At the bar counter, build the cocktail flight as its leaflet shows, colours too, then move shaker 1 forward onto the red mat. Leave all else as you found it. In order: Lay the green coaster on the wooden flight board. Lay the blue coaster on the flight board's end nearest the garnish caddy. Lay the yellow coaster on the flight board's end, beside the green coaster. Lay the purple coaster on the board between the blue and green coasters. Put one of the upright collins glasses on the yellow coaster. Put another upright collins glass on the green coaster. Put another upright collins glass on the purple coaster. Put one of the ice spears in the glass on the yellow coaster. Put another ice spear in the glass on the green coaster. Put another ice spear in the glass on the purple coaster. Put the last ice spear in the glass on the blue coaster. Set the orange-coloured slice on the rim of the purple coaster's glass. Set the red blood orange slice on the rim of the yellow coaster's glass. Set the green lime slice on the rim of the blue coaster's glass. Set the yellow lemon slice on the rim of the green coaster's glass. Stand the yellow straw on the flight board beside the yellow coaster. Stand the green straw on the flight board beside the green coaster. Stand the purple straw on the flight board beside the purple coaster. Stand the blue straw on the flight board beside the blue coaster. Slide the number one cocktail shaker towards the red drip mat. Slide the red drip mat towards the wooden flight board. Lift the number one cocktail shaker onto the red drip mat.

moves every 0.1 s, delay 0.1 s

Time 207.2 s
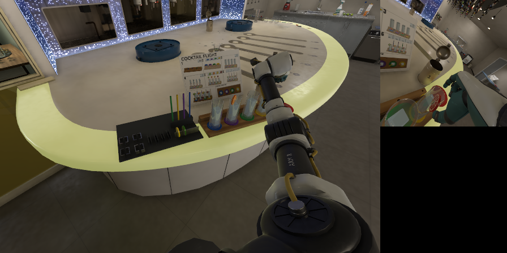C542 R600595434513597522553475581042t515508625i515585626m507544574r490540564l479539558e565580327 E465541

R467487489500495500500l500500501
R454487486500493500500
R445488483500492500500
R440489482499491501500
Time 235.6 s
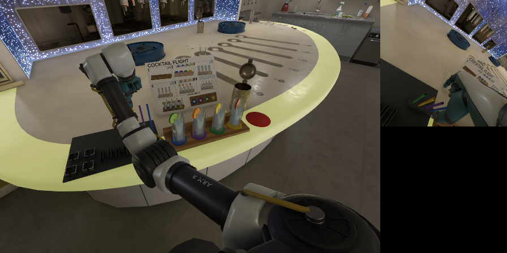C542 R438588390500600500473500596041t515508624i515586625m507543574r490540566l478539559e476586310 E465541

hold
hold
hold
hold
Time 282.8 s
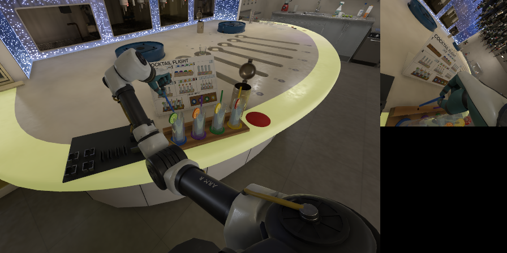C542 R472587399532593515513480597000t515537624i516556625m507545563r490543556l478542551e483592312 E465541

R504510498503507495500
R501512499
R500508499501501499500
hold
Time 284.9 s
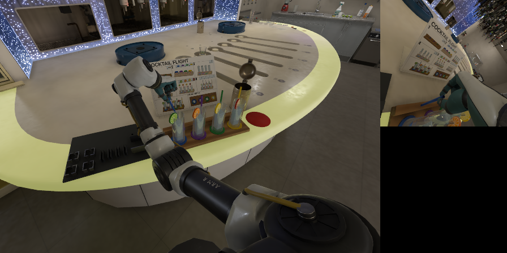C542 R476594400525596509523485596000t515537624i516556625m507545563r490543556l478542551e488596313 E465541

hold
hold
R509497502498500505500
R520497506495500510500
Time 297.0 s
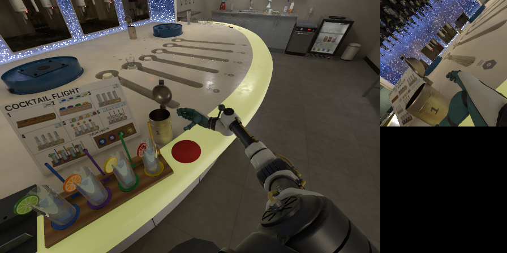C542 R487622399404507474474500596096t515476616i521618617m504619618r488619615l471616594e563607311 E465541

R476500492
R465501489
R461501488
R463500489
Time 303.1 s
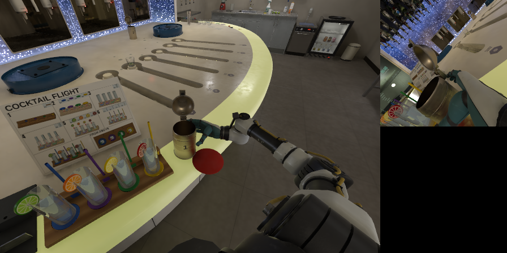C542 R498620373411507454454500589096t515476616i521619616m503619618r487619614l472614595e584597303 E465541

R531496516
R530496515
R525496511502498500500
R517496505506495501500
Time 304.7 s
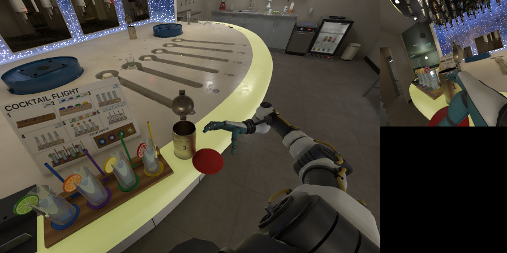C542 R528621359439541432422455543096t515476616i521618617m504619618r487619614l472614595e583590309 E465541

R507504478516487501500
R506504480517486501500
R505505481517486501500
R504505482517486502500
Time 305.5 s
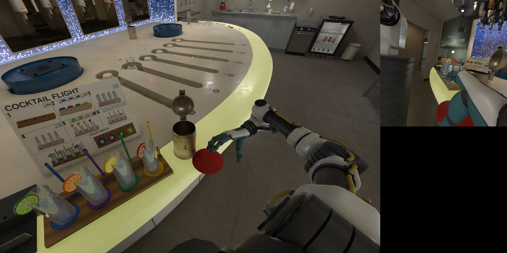C542 R534627346461569439417445490096t515476616i521618617m504619618r487619614l472614595e588585307 E465541

R501505492516487501500
R501505493516487501500
R500505495516487501500
R500504496517487501500
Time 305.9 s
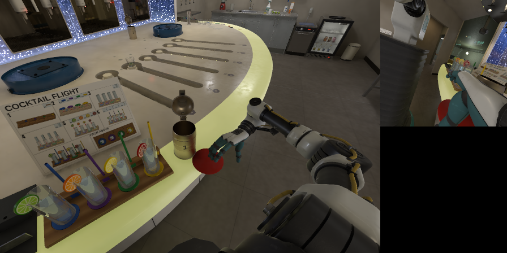C542 R535630344470581450422449463096t515476616i521618617m504619618r487619614l472614595e589584307 E465541

R500504498517487501500
R501503499517487501500
R501503501517487501500
R501502502517487501500
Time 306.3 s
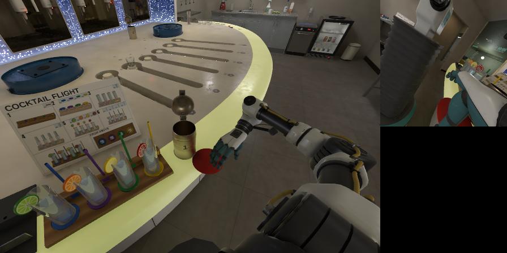C542 R535633344477591465432459439096t515476616i521618617m504619618r487619614l472614595e590582307 E465541

R501502503517487501500
R501502503517487501500
R501502504516487501500
R502501504516487501500
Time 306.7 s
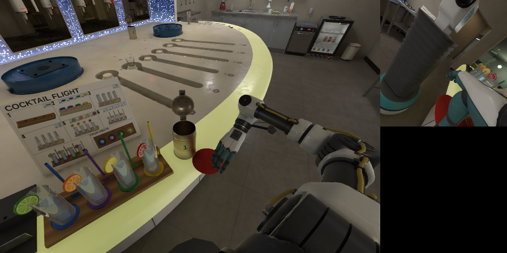C542 R536635346480597483445475421096t515476616i521618617m504619618r487619614l472614595e591578308 E465541

R503500505517487502500
R503500504516487501500
R503500504514489501500
R501500503511492501500
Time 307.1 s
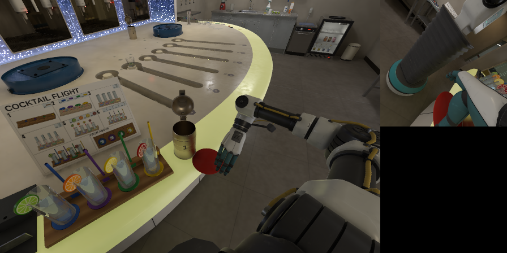C542 R537636349480598501460493409096t515476616i521618617m504619618r487619614l472614595e594571308 E465541

R501499502507495501500
R500499501503497500500
R500498500501499500500
hold
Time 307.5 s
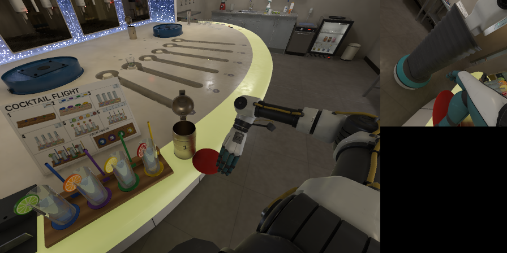C542 R538636350479597508466500406096t515476616i521618617m504619618r487619614l472614595e595563309 E465541

hold
hold
Rt500501501i499498501m500492502r500498501
Rt501504503i497495503m500469501r500481503l500493505
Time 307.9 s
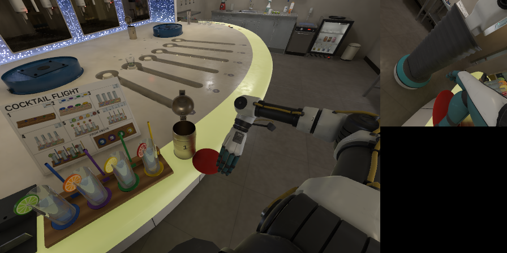C542 R538636350479597508466500406096t515476616i521618617m504618618r487619614l472614595e594563309 E465541

Rt501508505i495491505m501436480r501439492l502464512
R499499499t502510505i496490505m502438459r502428464l505433493
Rt502508504i497493504m504465463r502450451l506437461
Rt499505502m502489478l506467456
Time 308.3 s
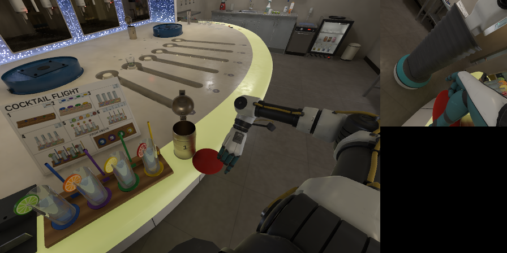C542 R538636350479597508466500406078t516485622i516608623m505548589r489547592l475555599e594563309 E465541

R499498499m500498491r501498488
Rm500499495r501500498
Rr500500498l501500498
Rl501500498
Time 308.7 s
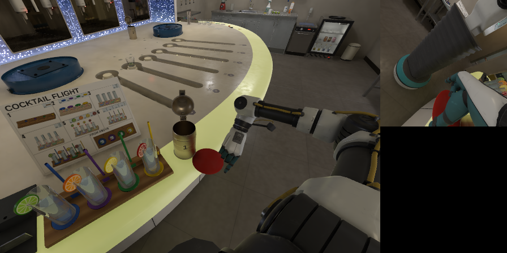C542 R538636350479597508466500406071t515488623i515604624m506544574r490540569l479538563e594563309 E465541

Rr500500498l500500498
Rr500500498
Rl500501499
hold
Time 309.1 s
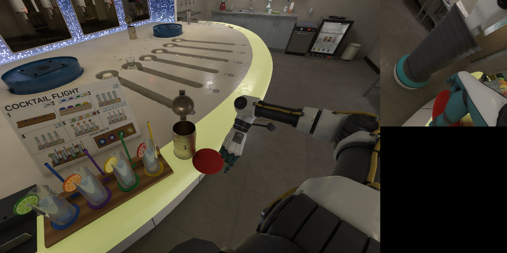C542 R538636350479597508466500406071t515488623i515604624m506544574r490540567l479538561e594563309 E465541

Rl500501499
hold
hold
hold
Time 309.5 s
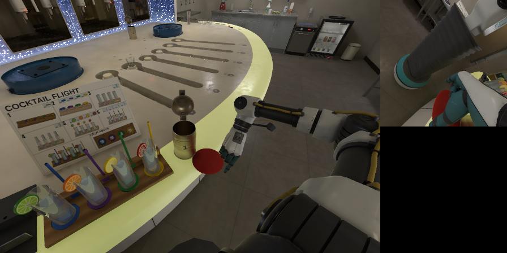C542 R538636350479597508466500406071t515488623i515604624m506544574r490540566l479539560e594563309 E465541

hold
hold
hold
hold
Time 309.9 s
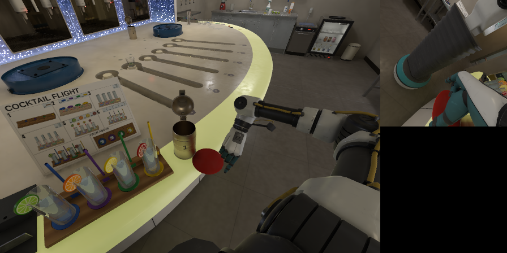C542 R538636350479597508466500406071t515488623i515604624m506544574r490540566l479539560e594563309 E465541

hold
hold
hold
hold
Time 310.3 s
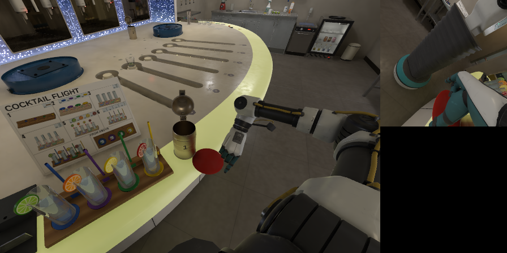C542 R538636350479597508466500406071t515488623i515604624m506544574r490540566l479539560e594563309 E465541

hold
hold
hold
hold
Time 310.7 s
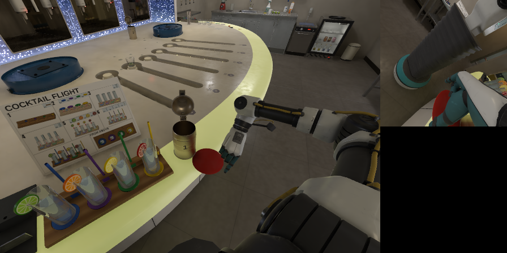C542 R538636350479597508466500406071t515488623i515604624m506544574r490540566l479539560e594563309 E465541

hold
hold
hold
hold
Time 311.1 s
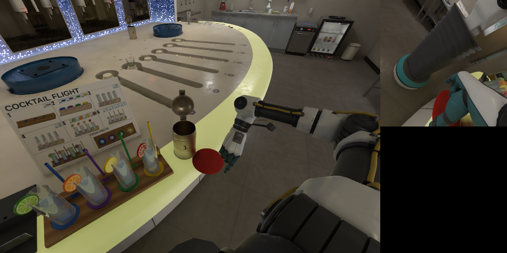C542 R538636350479597508466500406071t515488623i515604624m506544574r490540566l479539560e594563309 E465541

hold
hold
Rt500508501i500495501
Rt500517501i500488501
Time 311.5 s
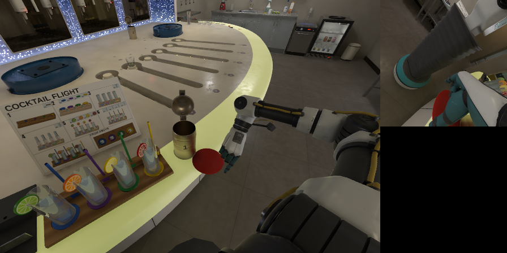C542 R538636350479597508466500406070t515489623i515604624m506544574r490540566l479539560e594563309 E465541

Rt500516501i500488500
Rt500508500i500492499
Rt500503500i500500499
Rt500513500i500492501m500500499r500500499l500500499
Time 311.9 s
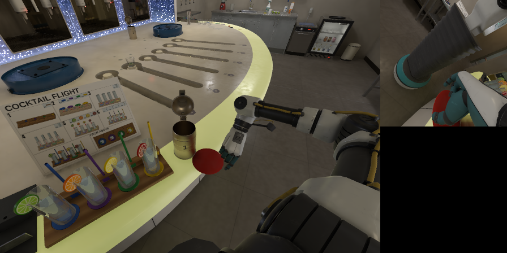C542 R538636350479597508466500406047t515505624i515590625m506544574r490540566l479539560e594563309 E465541

Rt500503500i500495500m500500501r500501500l501500500
Rt500508500i500490500m500500499r500500499l500500499
R499499499t500496500i500501500m500500501r500500501l500500501
R499506499
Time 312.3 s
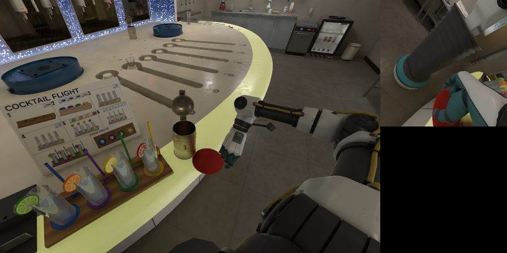C542 R538636350479597508466500406035t515513624i515582626m506544574r490540565l479539559e594563309 E465541

R499514499
R498519499
R498519499
R496515500
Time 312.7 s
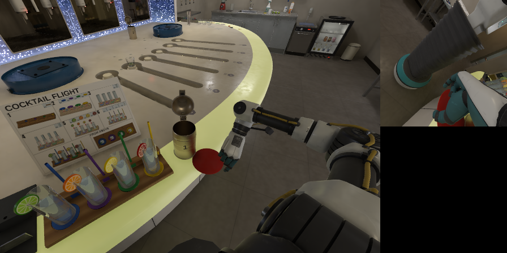C542 R538642350478597508466500406041t515509624i515585626m506544575r490540566l478539560e594572307 E465541

R493510501500500499500
R490504502
R489501502
R490499503
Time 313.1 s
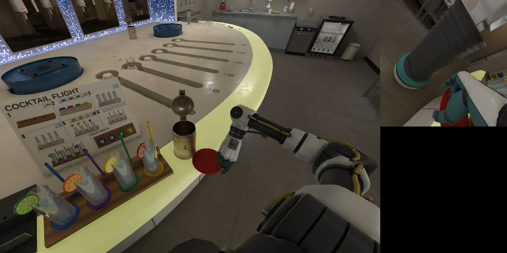C542 R535646351479597508466500406041t515509624i515585626m506544575r490540567l478539560e591584305 E465541

R490499503
R490498502
R489498502
R489498503i499499499
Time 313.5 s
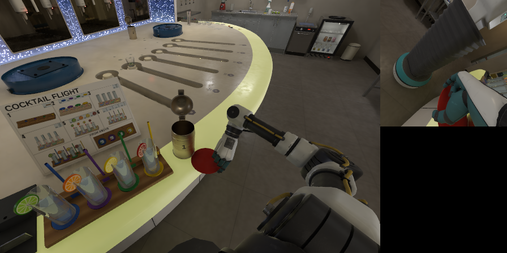C542 R532646352479598508466500406041t516508624i516586626m506544575r490540567l478539560e587590306 E465541

R488497503t498500500
R489496503
R489496503
R489496503t498500500
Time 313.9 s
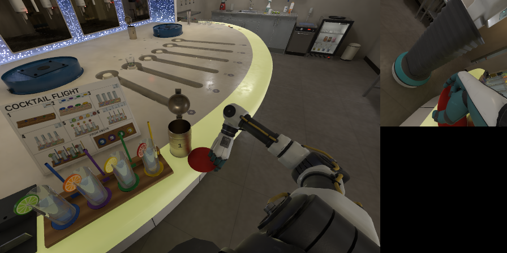C542 R528645354479598508466500406041t516508624i515585625m506544575r490540567l478539560e583595306 E465541

R488496503t497500500
R488496503
R489497503
R492498502t498501500i500500501
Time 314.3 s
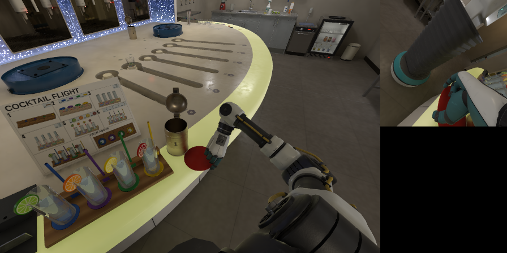C542 R524644355479597508466500406042t515508624i515585625m506544575r490540567l478539560e578599307 E465541

hold
hold
Rt499500500
Rt500506500i500494500m500500498r500500499l501500499
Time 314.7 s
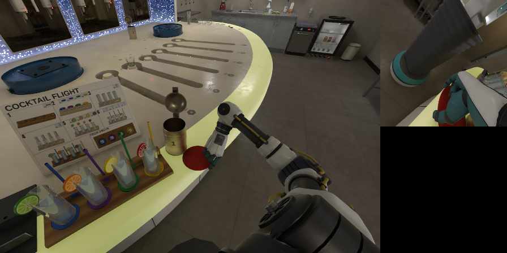C542 R523644355479598508466500406041t515508625i515586626m506544575r490540567l478539560e576601308 E465541

R497499500t501513499i501487499m500500497r500500497l501500497
R493499502500502500500t501517498i501483498m500500497
R488499504500503500500t500511499i500489499m500500497r500500497l501500497
R487499506500504500500t499501500i499498500m500500497r500500497l501500497
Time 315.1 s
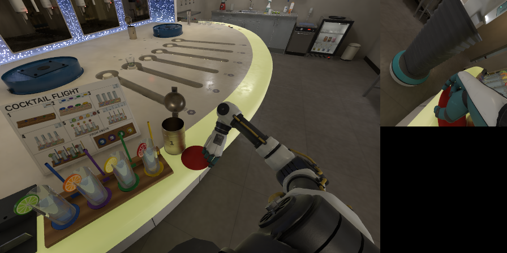C542 R521644356479597508465500406023t516520624i516574625m506544572r490540564l479539557e575602308 E465541

R487499505500504500500t499494501i499505501m500500497r500500497
R487499506500505500500t499492501i499507500m500500504r500500502l500500504
R486500505500505500500t498485501i499513500r500499503l499501504
R486500506500504501500t499485500i499512500r500500502l500500503
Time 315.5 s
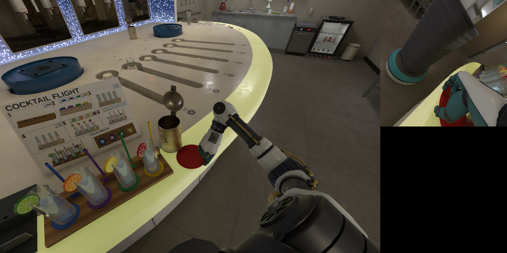C542 R517644359480598509460500409030t515517624i516579625m506543572r490540563l479539557e570605309 E465541

R487500506500504501500t499487499i499509499r500500502l500500501
R487500506499505500500
R487499505500505500500i499500500
R487499505500504500500t501509501i500490501r500501500
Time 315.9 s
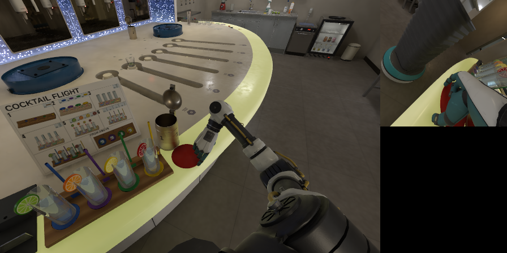C542 R512644361480598510454500411051t514502624i515591625m506544574r490539565l479539559e565607310 E465541

R489499504500503500500t502525500i501476500m500500497r500501498l500500498
R494499502500502500500t502537495i502464495r500500497
R499499500t503533493i503468493m500500497r500500497l501500497
R505496497t501510498i501491498m500500497r500500497
